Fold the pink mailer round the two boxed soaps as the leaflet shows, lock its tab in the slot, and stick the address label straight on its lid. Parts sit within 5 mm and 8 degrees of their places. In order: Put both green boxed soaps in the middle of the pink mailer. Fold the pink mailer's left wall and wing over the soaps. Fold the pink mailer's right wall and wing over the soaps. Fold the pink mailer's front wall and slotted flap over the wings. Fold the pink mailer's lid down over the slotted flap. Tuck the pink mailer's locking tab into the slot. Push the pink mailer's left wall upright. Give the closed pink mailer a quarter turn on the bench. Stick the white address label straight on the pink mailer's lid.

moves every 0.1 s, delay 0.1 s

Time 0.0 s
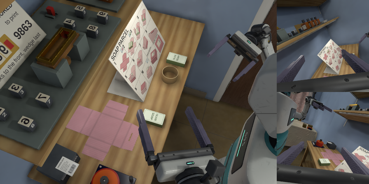C557 R579680394427507432432475569128e662728400 L514635323477515596595524519128e508677207

hold
B505500500
B517500500
B529500500
B532500500
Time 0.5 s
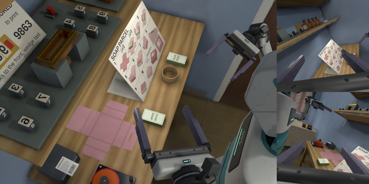C557 R575680396427507432433475569128e659728402 L510635325477514596595524519128e506677209

B522500500
hold
hold
hold
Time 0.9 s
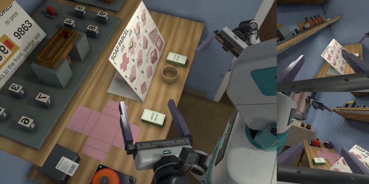C557 R567680400427507432432475569128e651728406 L503635329478515596595524519128e497677213

hold
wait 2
L500501500
R500505500e500505500 L500505500e500505500
R500513500e500513500 L500513500e500513500
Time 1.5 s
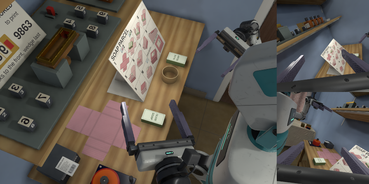C557 R568680400427507432432475569128e651728406 L503636328477515596595524519128e498677213

R500521500e500520499 L500521500e501520499
R500524500e500523498 L500524500e502523498
R500524500e500523498 L500523500e501523498
R500521500e500521500 L500520500e500521500
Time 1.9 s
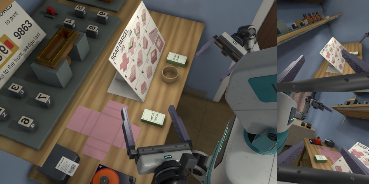C557 R568688400427507432432475569128e651736405 L503644328477515596595524519128e498685212

R500514500e500516504 L500514500e497516504
hold
hold
hold
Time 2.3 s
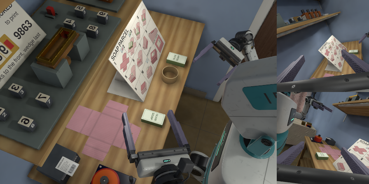C557 R568694400427507432432475569128e651743406 L503650329477515596595524519128e497692213

R500501500
hold
R499502501500501499500 L496505503498499498500
R495506505501506497500 L485519511493497492500
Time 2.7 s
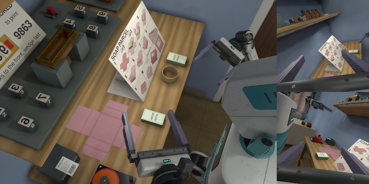C557 R568694400427507432432475569128e651743406 L503650329477515596595523519128e497692213

R492511510502510494496 L477533519488495487481
R489516514502511493500 L475540521485494486500
R488518517501511494489 L476542520484492487461
R488519518501511494500 L477543519484491488500
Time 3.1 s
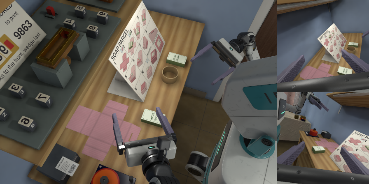C557 R564700405419515443441479578117e654743404 L494664336475537590597510523126e492690222

R488518519501511493493 L479544519484490489460
R488518520501512493500 L479545517484488490475
R488518521501512493493 L479544516484486491474
R489517521500511493500 L479544514485485493500
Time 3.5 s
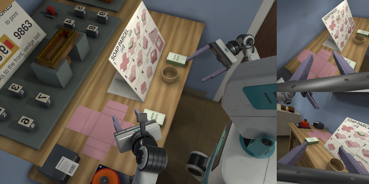C557 R559708413413524458453483587103e656742403 L484684345470562573593501538059e487688236

R490516521500511493494 L479544513487484494480
R491515521500512494500 L478543512489482496500
R492514522500512494493 L476543512491480497500
R493514522499512494500 L475542512493480499500
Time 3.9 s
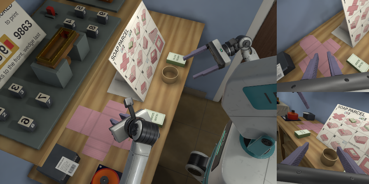C557 R554715423410533473467487594090e658741403 L474703350460576550580503560030e484687251

R493513522499511493493 L475541511496479500500
R494511522499511493500 L474540510500479502500
R495510522499512494497 L474539509503480503500
R497510521499512494500 L475536509506482504500
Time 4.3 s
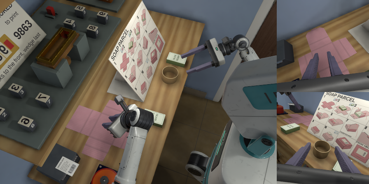C557 R551720433410542488483492598080e660738405 L463721355446578532557506582030e484691263

R497509521499512494500 L478532508507485504500
R498507521499512494500 L481527506507488504500
R499506521498511494500 L485523504507491503500
R499506520498511494500 L492519502
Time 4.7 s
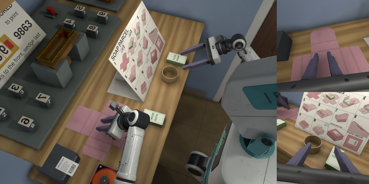C557 R550724442413550503500494600080e661734408 L454735358436572526538500592030e486700268

R499505519498512494500 L497516500501499501500
R500504518498512494500 L500512499
R500504518498512494500 L501509499
R500505517497511494500 L501507500
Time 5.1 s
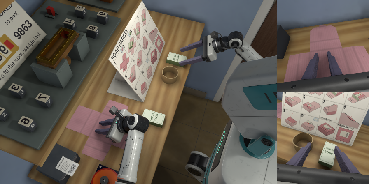C557 R550726450420558515517497599080e661729413 L452741358434571526536499593030e486704267

R500505515497511495500e499483513 L501506500
R498507513497512495500 L502506498
R497508509497510495500 L505506496
R498504505 L507506492
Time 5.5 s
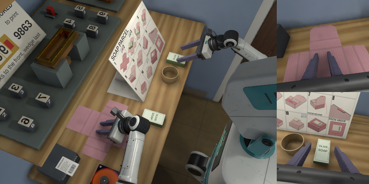C557 R550729456429565526534500594080e660722418 L453741358434570527536498593030e486705267

R499501502500502499500 L510506490
L511506490
R499500499500500500500 L510506490
L507506492
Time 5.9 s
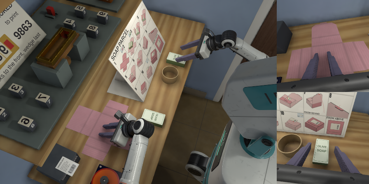C557 R549729457431566528537500593080e660720420 L457741354433570527536498593030e486706264

R500500500 L505506495
L503506497
L501504499
L500500500
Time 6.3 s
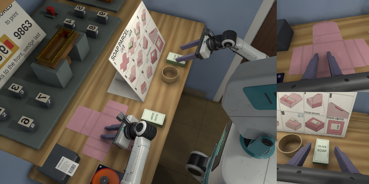C557 R549729457430566527536500593080e660720420 L459741352433570527536499593030e486706262

L499493500
L499482500e497486500
L500477501e497485502
L501486500
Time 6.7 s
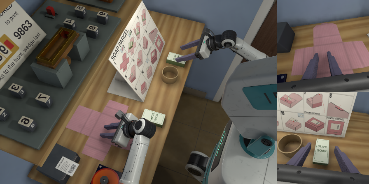C557 R549729457430566527536500593080e660720420 L458736352434570527536499593030e486703263

L500496500
hold
hold
L497507502499501500500
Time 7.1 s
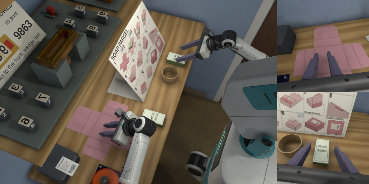C557 R549729457430566527536500593080e660720420 L458734353434571527536498593030e485701263

L495513504499502501500
L495516505
L497514504
L498512503500500500500
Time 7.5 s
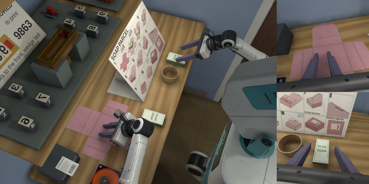C557 R549729457430566527536500593080e660720420 L456740354434571527538500593030e486703263

L499510502
L500508501
L500510501
hold
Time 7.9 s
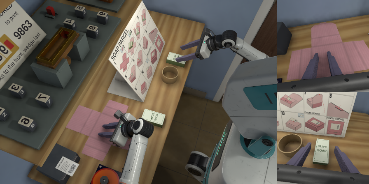C557 R550729457430566527536500593080e660720420 L456741355433569527538500593030e486705264

L501510499
hold
hold
L500509499496500491500
L500507499493500485500
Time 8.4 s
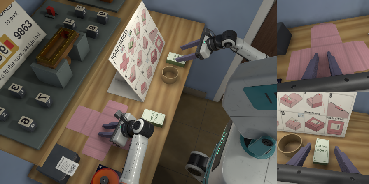C557 R550729457430566527536500593080e660720420 L456742355434570527538500593030e486705264

L499507499493500483500
L499507499493500484500
L500506499493500485500
L500506499494500487500
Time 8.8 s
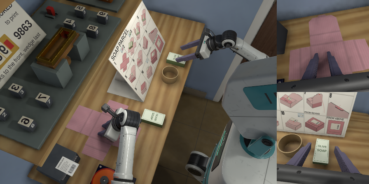C557 R550729457430566527536500593080e660720420 L455742355452586519538500593030e486701268

L502506497497500492500
L505505495
L508505492
L510505489
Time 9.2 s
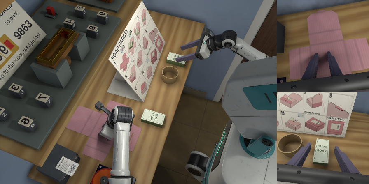C557 R549729457430566527536500593080e660720420 L456742354460590517538499593030e486700271

L511505488
L512505488
L510505490
L507505493
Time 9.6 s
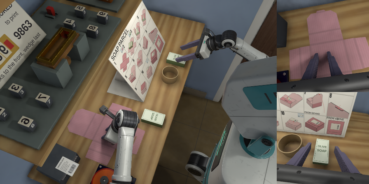C557 R549729457430566527536500593080e660720420 L461742350460590517538500593030e485701267

hold
L502504498
L501500499499500500500
L500494500500500501500
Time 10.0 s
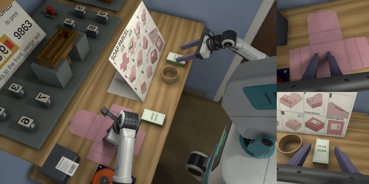C557 R549729457430566527536500593080e660720420 L462742349460590517538500593030e485701265

L501484500502500504500
L502478499503500506500
L501485499502500505500
hold
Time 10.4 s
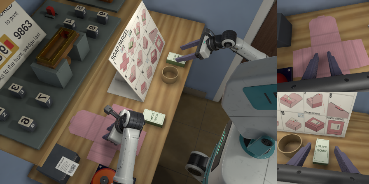C557 R549729457430566527536500593080e660720420 L462736349454587519538499593030e485699265

hold
L520497506500500501507
L539494513501499503524e501492517
L546492516502499505500e501479521
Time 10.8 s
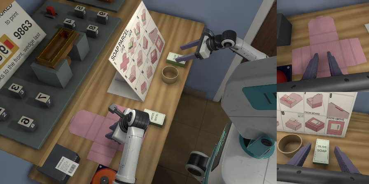C557 R549729457430566527536500593080e660720420 L468735351453586520538500593030e485698266

L545492515502499506540e502466524
L545493515502499506500e506461529
L544493516503499507514e511462534
L544493517503499507500e516461537
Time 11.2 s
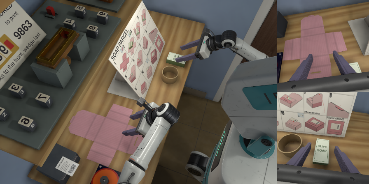C557 R549729457430567527536500593080e660720420 L488731358444580522536500593079e486686277

L544494517503499507500e523459541
L541496516503498506500e528462540
L537497516503498506500e532469539
L530501515502499506500e531479534
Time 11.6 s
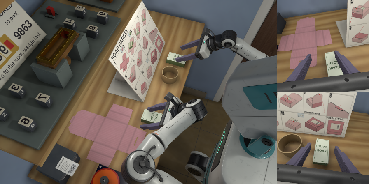C557 R549729457430566527536500593080e660720420 L506729365435572524534500594080e496668294

L522504514502499506500e525491528
L511503508
L503501503
hold
